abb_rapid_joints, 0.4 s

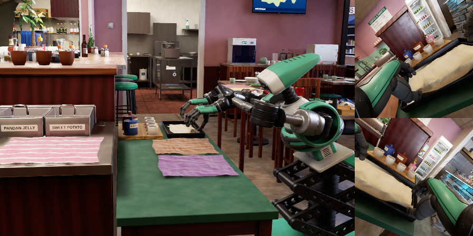R joints 114 81 -71 131 52 -61 60, 616 -252 44, 42 7 -91, 91 -2 42, 44, tips 15 19 124, 21 78 125, 4 78 125, -12 78 122, -28 80 109. L joints 131 22 -89 111 40 -87 91, 627 -51 43, 43 -6 -90, -90 1 -43, 47, tips 15 -16 124, 21 -78 126, 4 -78 126, -12 -78 122, -28 -80 109. Torso joints 26. Base. Camera 989 1809 432, -15 -97 -18, -99 15 2
T_ROB_R: MoveAbsJ [113.9,81.4,-70.6,130.9,51.6,-61.1,60.3], vmax, fine, tool0;
T_ROB_R: g_MoveTo 43.6;
T_ROB_R: Set_thumb [14.6,19.2,124.2];
T_ROB_R: Set_index [21.4,77.8,124.9];
T_ROB_R: Set_middle [3.8,77.8,125.4];
T_ROB_R: Set_ring [-12.3,78.0,121.7];
T_ROB_R: Set_little [-27.9,80.4,108.8];
T_ROB_L: MoveAbsJ [130.8,21.9,-89.2,111.1,40.4,-87.1,90.6], vmax, fine, tool0;
T_ROB_L: g_MoveTo 47.5;
T_ROB_L: Set_thumb [15.2,-15.5,124.4];
T_ROB_L: Set_index [20.8,-77.8,125.6];
T_ROB_L: Set_middle [3.7,-78.2,125.5];
T_ROB_L: Set_ring [-12.4,-77.9,121.7];
T_ROB_L: Set_little [-27.8,-79.8,109.3];
Set_torso [26.5];
Set_base [0.0,0.0,0.0];

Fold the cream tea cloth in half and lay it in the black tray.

T_ROB_R: MoveAbsJ [113.9,81.6,-70.6,131.2,51.7,-61.2,60.4], vmax, fine, tool0;
T_ROB_R: g_MoveTo 58.6;
T_ROB_R: Set_thumb [16.7,4.7,124.4];
T_ROB_R: Set_index [21.4,77.9,124.9];
T_ROB_R: Set_middle [3.9,77.4,125.4];
T_ROB_R: Set_ring [-12.3,78.0,121.6];
T_ROB_R: Set_little [-27.9,80.4,108.7];
T_ROB_L: MoveAbsJ [131.0,22.0,-88.9,111.1,40.6,-87.2,90.3], vmax, fine, tool0;
T_ROB_L: g_MoveTo 47.3;
T_ROB_L: Set_thumb [15.4,-14.8,124.3];
T_ROB_L: Set_index [20.2,-78.3,125.3];
T_ROB_L: Set_middle [4.5,-78.0,125.5];
T_ROB_L: Set_ring [-12.3,-78.1,121.7];
T_ROB_L: Set_little [-27.7,-79.9,109.3];
Set_base [-0.1,0.1,0.0];
